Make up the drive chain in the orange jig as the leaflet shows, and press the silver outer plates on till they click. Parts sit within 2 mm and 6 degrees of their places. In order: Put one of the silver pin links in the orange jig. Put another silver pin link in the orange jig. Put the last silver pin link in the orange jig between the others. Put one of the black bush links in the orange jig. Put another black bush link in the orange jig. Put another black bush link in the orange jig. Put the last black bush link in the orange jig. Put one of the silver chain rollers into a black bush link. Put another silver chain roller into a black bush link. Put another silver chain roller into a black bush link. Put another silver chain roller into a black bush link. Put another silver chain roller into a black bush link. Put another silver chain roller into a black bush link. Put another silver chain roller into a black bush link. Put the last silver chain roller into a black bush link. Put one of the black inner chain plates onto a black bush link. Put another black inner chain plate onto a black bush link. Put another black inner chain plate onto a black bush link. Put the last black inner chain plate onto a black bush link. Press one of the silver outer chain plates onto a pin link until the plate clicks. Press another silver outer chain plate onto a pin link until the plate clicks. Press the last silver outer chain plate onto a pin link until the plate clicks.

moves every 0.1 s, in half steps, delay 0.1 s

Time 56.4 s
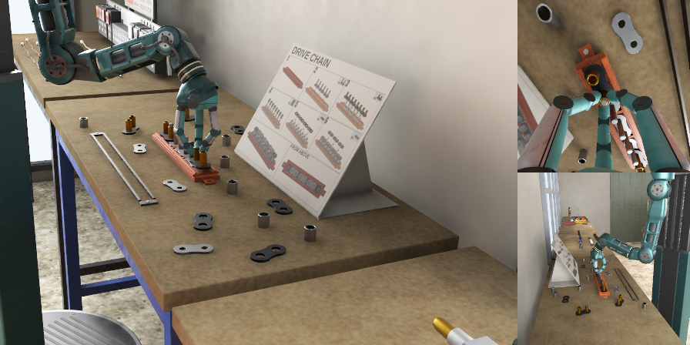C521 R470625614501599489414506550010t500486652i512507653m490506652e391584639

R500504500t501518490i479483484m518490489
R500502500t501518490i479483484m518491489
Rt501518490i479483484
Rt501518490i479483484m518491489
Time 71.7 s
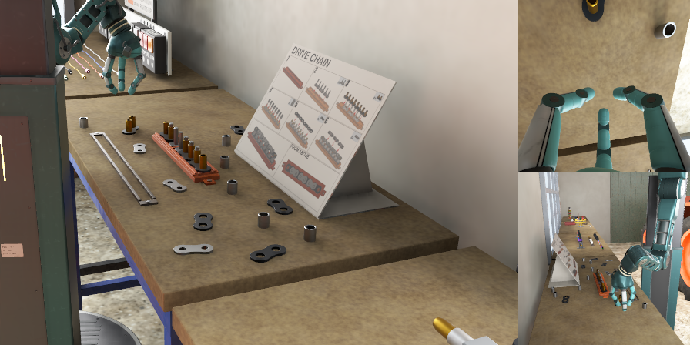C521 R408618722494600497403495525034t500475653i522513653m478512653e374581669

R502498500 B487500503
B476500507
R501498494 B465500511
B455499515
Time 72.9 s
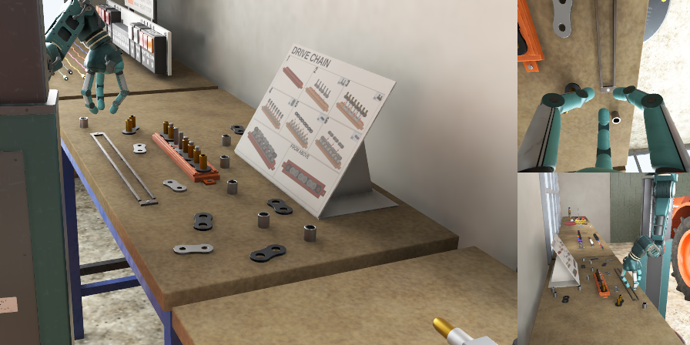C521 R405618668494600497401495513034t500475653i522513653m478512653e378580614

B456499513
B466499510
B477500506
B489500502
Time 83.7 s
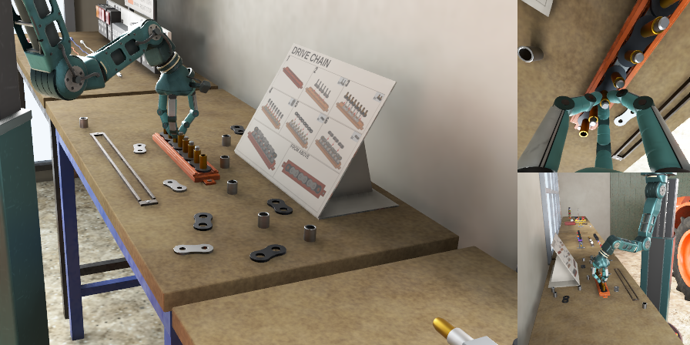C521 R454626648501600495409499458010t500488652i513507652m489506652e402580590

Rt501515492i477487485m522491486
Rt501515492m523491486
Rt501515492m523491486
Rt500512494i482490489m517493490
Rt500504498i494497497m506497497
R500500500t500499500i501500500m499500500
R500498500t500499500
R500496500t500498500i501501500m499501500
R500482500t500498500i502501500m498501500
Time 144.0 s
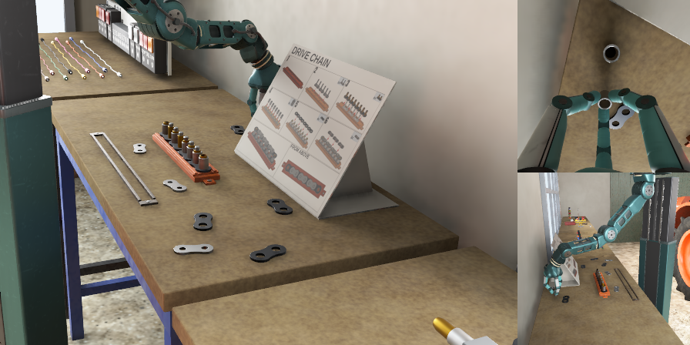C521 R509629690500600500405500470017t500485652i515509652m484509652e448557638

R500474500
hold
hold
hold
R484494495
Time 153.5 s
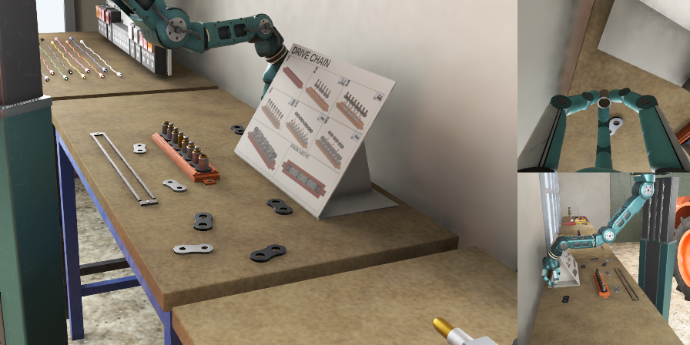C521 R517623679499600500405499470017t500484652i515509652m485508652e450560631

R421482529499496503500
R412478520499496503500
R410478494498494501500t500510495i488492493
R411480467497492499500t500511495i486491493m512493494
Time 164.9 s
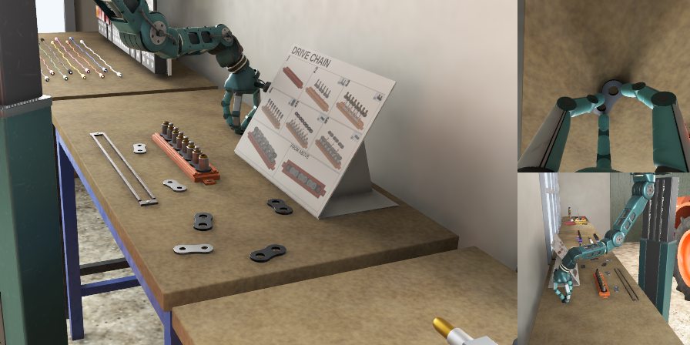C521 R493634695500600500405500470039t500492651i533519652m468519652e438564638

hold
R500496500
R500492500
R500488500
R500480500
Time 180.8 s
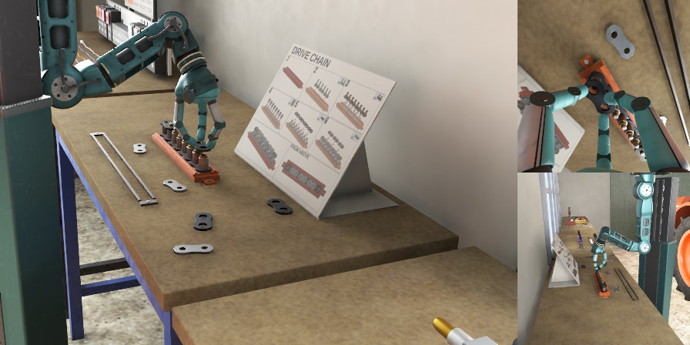C521 R471618608501600499420501560039t500464652i509505651m468519652e401584591

hold
R499504498504496498500
R499508498506494495500
R497510499
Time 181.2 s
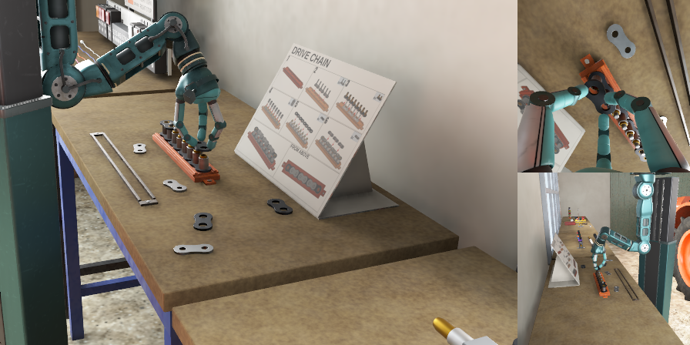C521 R471618609501600500419501559039t500464652i509505651m468519652e401584591

R498512501
R500512500502500499500
R500510500
R500508500
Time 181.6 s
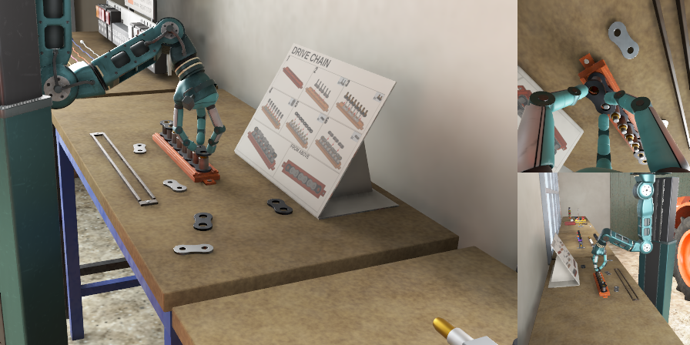C521 R470621608503600502418501558039t500464652i509505651m468519652e398584590

R500508500
hold
hold
hold
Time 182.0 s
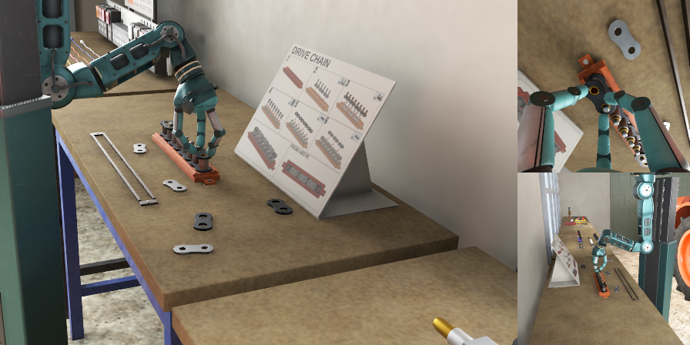C521 R470622609503600503418501558039t500464652i509505651m468519652e398584590

Rt500507498i490494493m513493496
R500498500t500499500i507504500m504498499
Rt500490501i527515502m493504501
R500494500t500487501i533519502m489506501
R500484500i527516501m488507501
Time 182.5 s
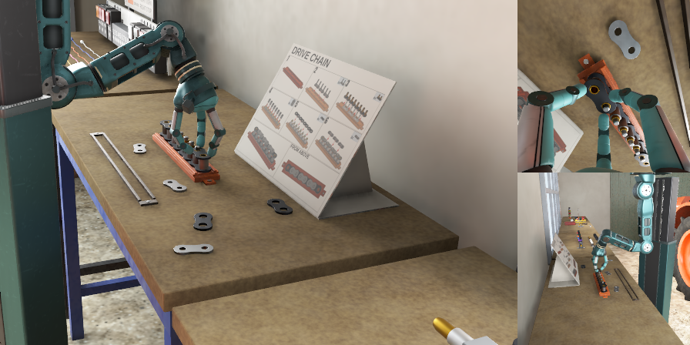C521 R470622609503600503418501558055t500458652i523513653m466520652e398584590

R502472495m494504500
R503474471500504500500
R505480444499510503500
R507492422499514503500
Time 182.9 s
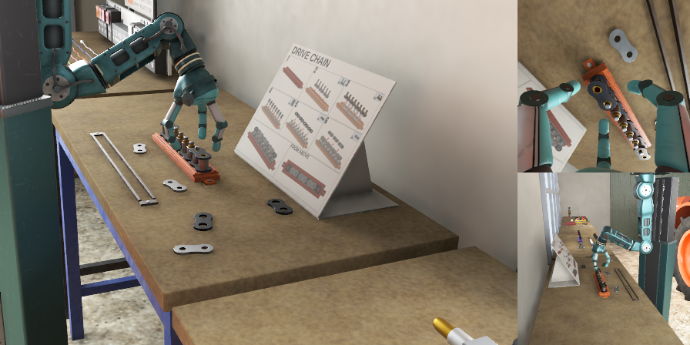C521 R471617604503600503420501560082t500451653i543525653m457525653e398584590

R509500412498514501500
R508506406498516501500
R508510406498516501500
R509514408498516501500
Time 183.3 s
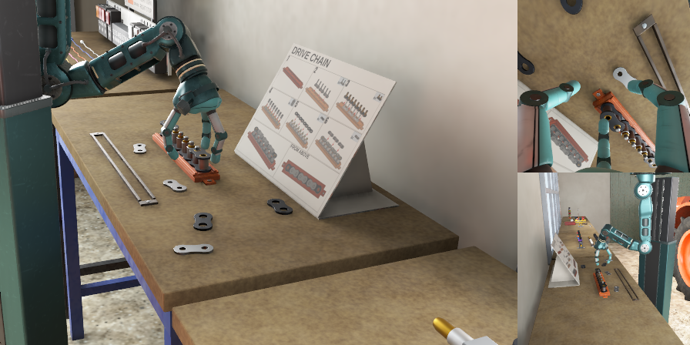C521 R473617585502600502427500568082t500451653i543525653m457525653e398584592

R509516408496516502500
R509518408496516502500
R510520410498516501500
R508524410498516501500
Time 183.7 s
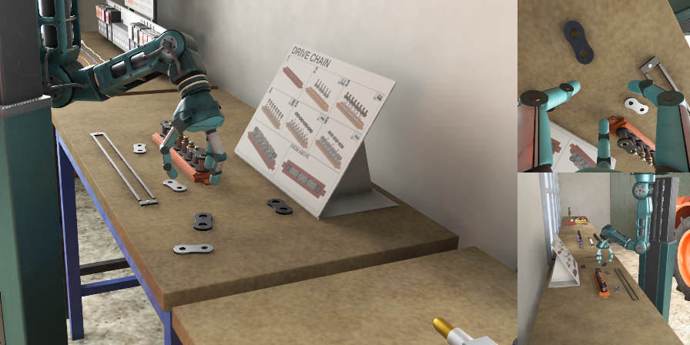C521 R475621564501600501436499577082t500451653i543525653m457525653e402585593

R508526415496514502500
R508528431498512501500
R505530448497510499500
R502528470
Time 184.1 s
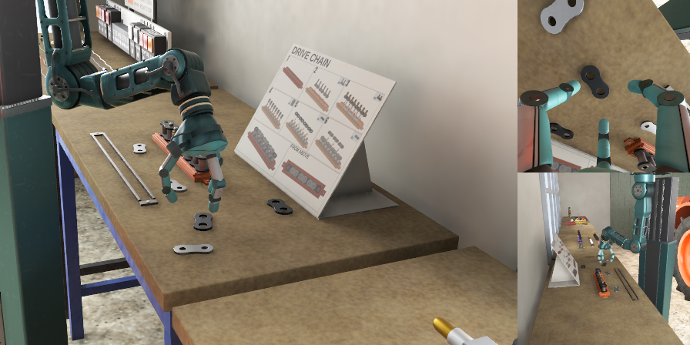C521 R476627548500600501444499583082t500451653i543525653m457525653e409584590

R499526489
R500516500
hold
hold
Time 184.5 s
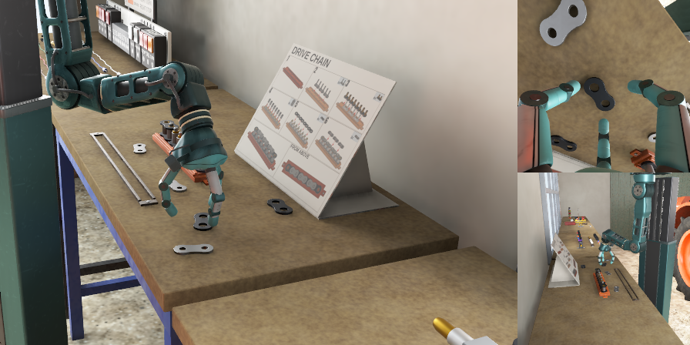C521 R477631545500600500445500584082t500451653i543525653m457525653e409584590

hold
Ri493496500
Ri496498501
Ri496498502
Ri496498501
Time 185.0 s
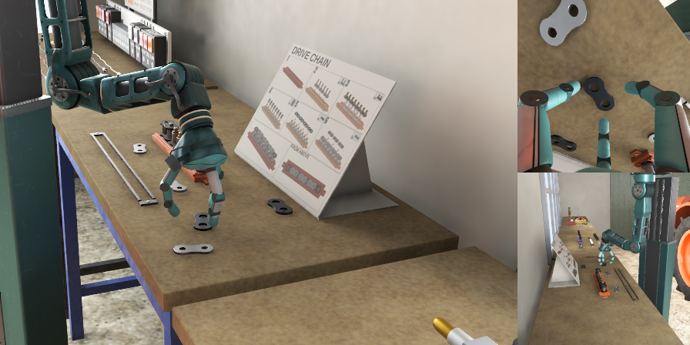C521 R477631545500600500445500584079t500451653i539523653m457525653e409584590

Ri495497501
Ri494497500
Ri494497500
Ri494496500
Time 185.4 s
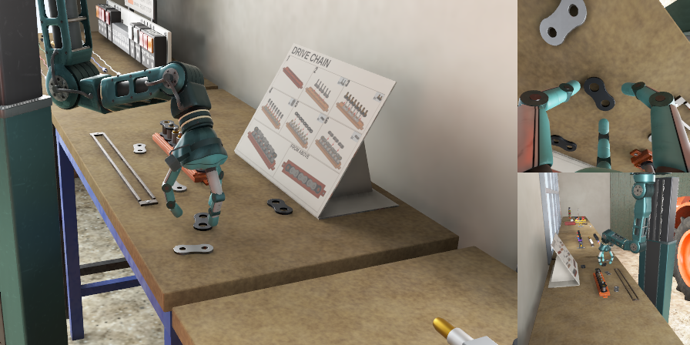C521 R477631545500600500445500584075t500451653i534520654m457525653e409584590

Ri494496500
Ri494496499
Ri494496499
Ri494496499
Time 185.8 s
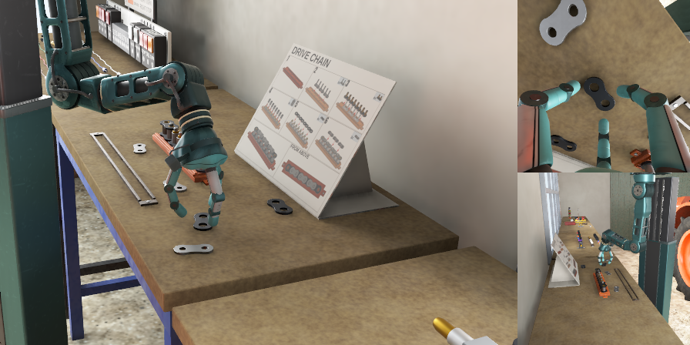C521 R477631545500600500445500584070t500451653i527515654m457525653e409584590

R500502500t500503500m502499500
R500508500t500505500i494496499m504497500
R499516498501500502500t500505500i494497499
R499516498t500505500i495497500m504497500
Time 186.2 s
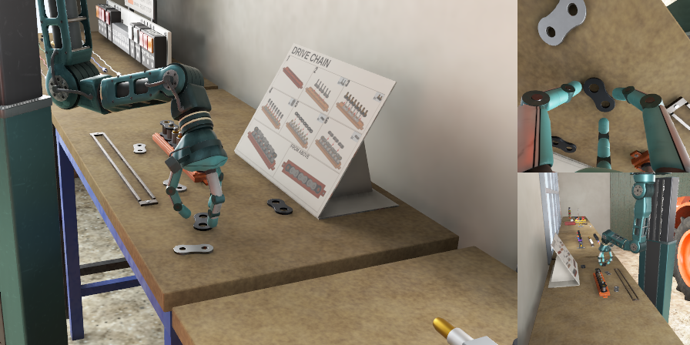C521 R477633545500600500445500584061t500454653i520511653m460523653e409584590

R502512499t500505500i496497500m504497500
Rt500505500i496497500m505497500
Rt500499500i495497500
Rt500498500i495497500m501500500
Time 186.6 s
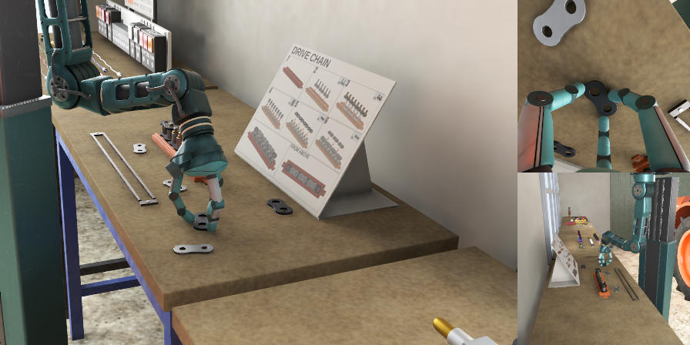C521 R477634545500600500445500584050t500459653i514508653m464521653e409584590

Ri495497500
Rt500507499i494497497m506496499
R500504500t500509499i494496496m509495498
hold
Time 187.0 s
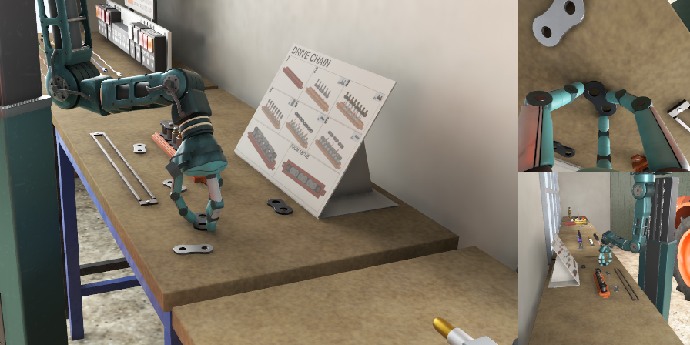C521 R477634545500600500445500584047t500459653i511506653m464521653e409584590

Rt500506499
Rt500506498i495497497m507496498
Rt500506499i493496497m508495499
Rt500506499i492495496m509495498
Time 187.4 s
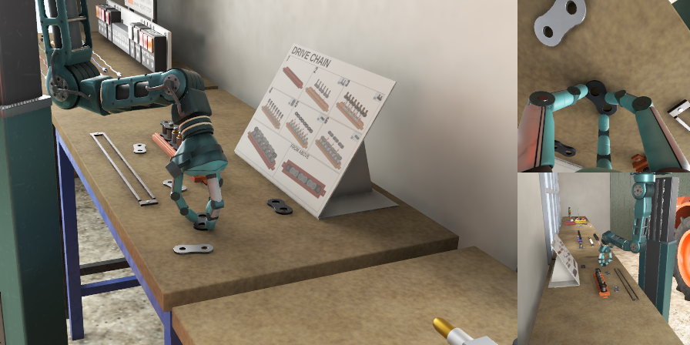C521 R477634545500600500445500584040t500465651i510506651m467519652e409584590

Ri491495495m510494498
Rt500506498i490494494m511494497
R498504501i489494493m512493496
Rt500507498i488493493m513492496
R498502501t500508498i487493492m515492496
Rt500509497i486492491m516491495
hold
R500500500
hold
R500498500
hold
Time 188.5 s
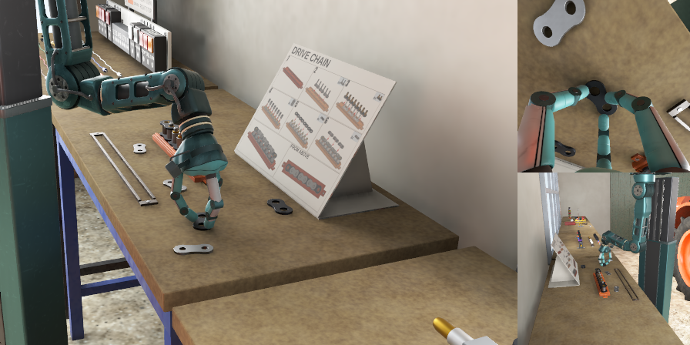C521 R477634545500600500445500584039t500465651i510506651m467519652e409584590

hold
R500496500
R500492500
R500488500
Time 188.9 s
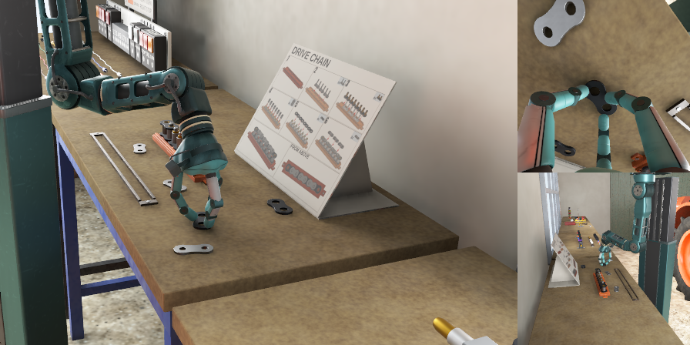C521 R477633545499600500445499584039t500465651i510506651m467519652e409584590

R500482500
R500474500
R500470500
R500470500
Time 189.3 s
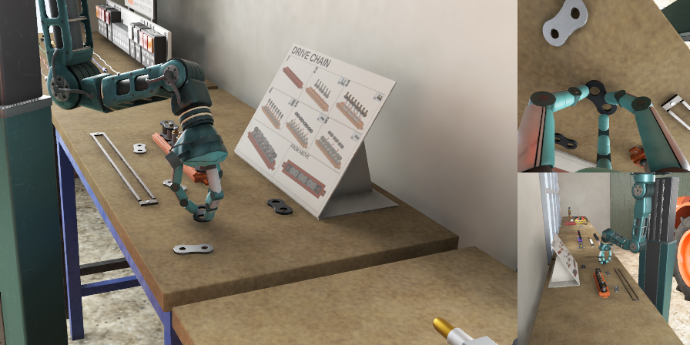C521 R477629545500600500445500584039t500465651i510506651m467519652e410584590

R500480500
hold
hold
hold
R497490513500498500500
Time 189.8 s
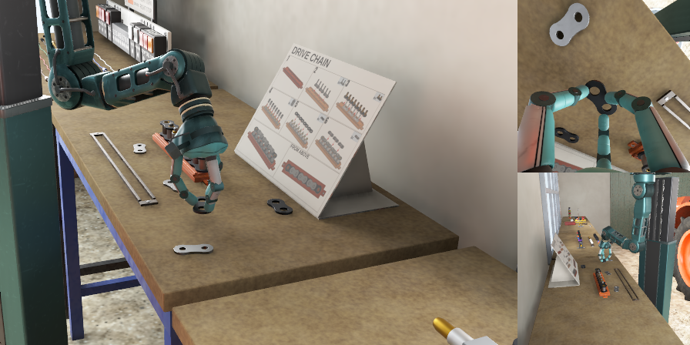C521 R477626545500600500445500584039t500465651i510506651m467519652e411584589

R497480529
R493476548500494500500
R488480564500492500500
R484482580500490500500
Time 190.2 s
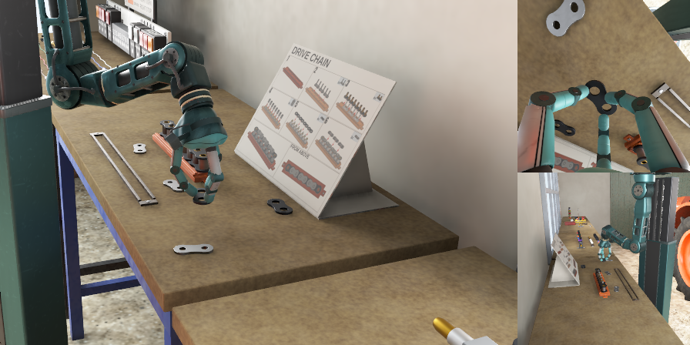C521 R476622551500600500443500582039t500465651i510506651m467519652e408584591

R485482589500490500500
R485484593502488499500
R485486595502488499500
R484488596502488499500
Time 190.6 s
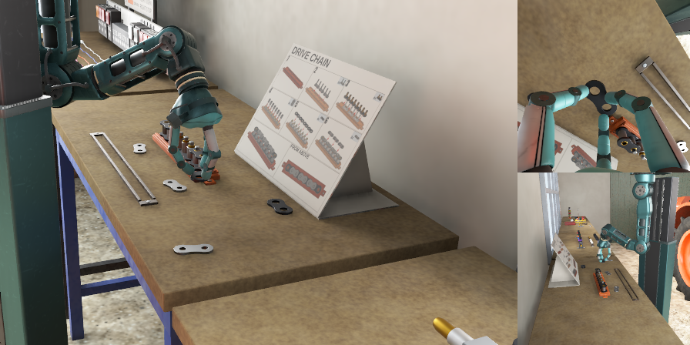C521 R472618569500600499437501577039t500465651i510506651m467519652e400584593

R484490596500488500500
R484492596501488502500
R484494596503490501500
R485494595502490499500
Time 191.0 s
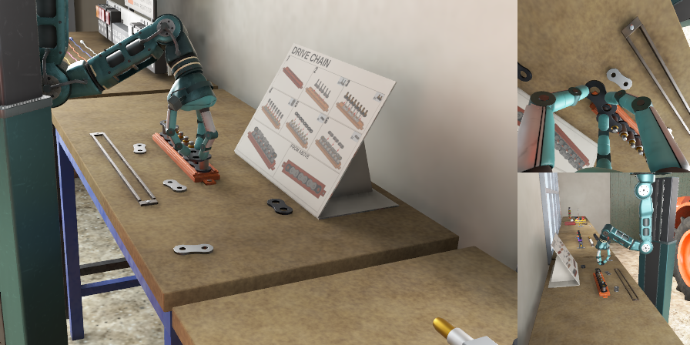C521 R469616590500600499430501571039t500465651i510506651m467519652e397584591

R485494595502488499500
R485496595503488501500
R486498592501488502500
R487500581501490502500
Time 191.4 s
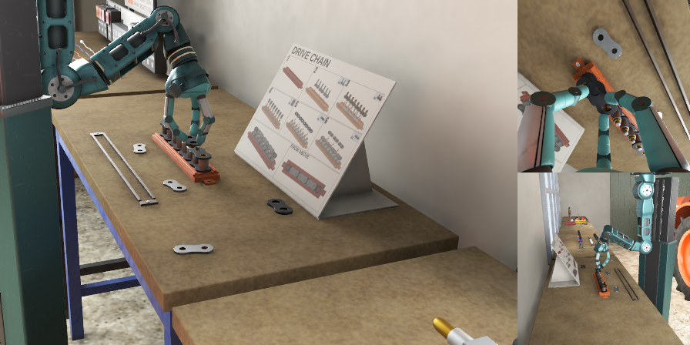C521 R465615611501600499424502565039t500465651i510506651m467519652e400584590

R490504564503494501500
R493512539503496501500
R496518518
R498512505
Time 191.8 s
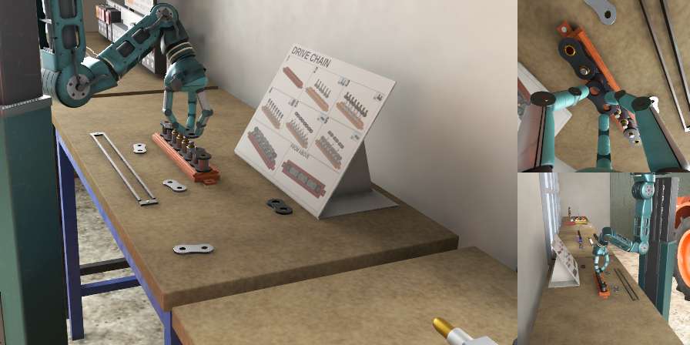C521 R463616625501600499421501561039t500465651i510506651m467519652e405585593

R500504500500500500500
hold
hold
R501502502
R501506502
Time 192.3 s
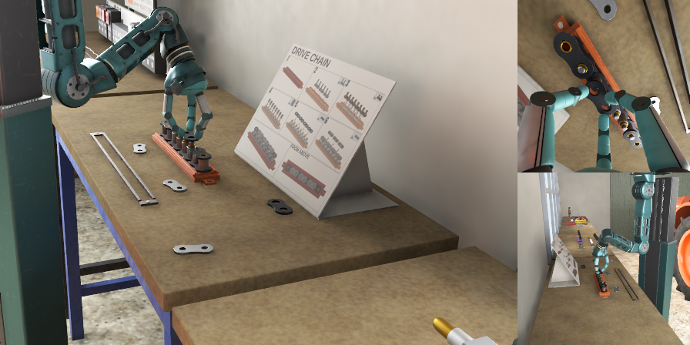C521 R463618625501600500421501561039t500465651i510506651m467519652e404585593

R500510500500498500500
R500514500
R500512500
R500510500
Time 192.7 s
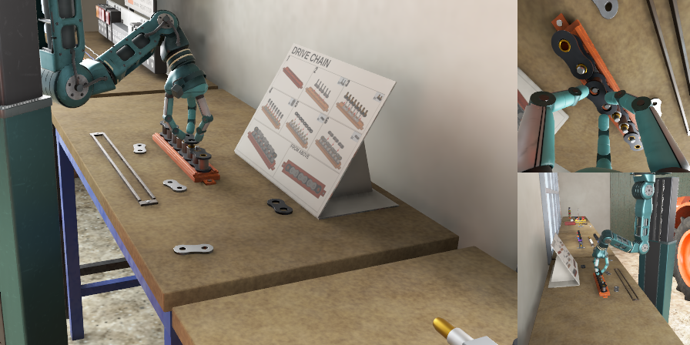C521 R463620626501600500420501560039t500465651i510506651m467519652e404585593

R500508500
R500508500
hold
hold
